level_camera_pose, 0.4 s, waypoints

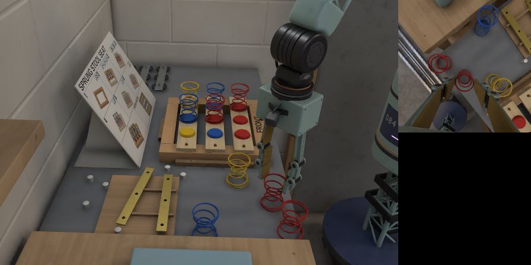R 209 630 768, 0 100 0, -69 0 72, 63. Base. Camera 1575, 1 55 84, 100 -2 0
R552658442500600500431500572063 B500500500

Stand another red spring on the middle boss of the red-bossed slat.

R552657442500600500431500572055
